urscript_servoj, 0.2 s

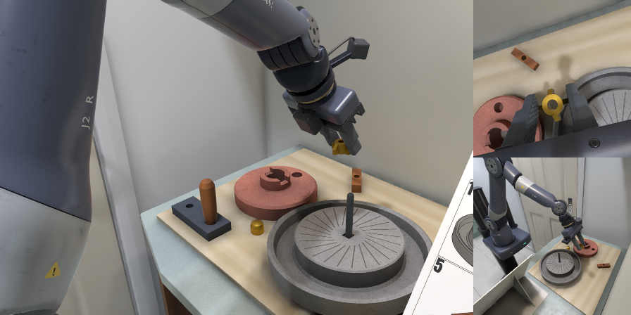R joints -20 35 85 -19 30 -147, 614 164 165, 54 2 -84, 2 -100 -1, 35. Torso joints 528. Base. Camera 101 -286 486, 50 74 -45, 81 -59 -7
servoj([-0.3495, 0.6131, 1.4801, -0.3300, 0.5271, -2.5672])
rq_move(175)
set_torso([0.528])
set_base([0.000, 0.000, 0.0000])

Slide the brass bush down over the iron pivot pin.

servoj([-0.3007, 0.5006, 1.6234, -0.3269, 0.4927, -2.5845])
rq_move(254)
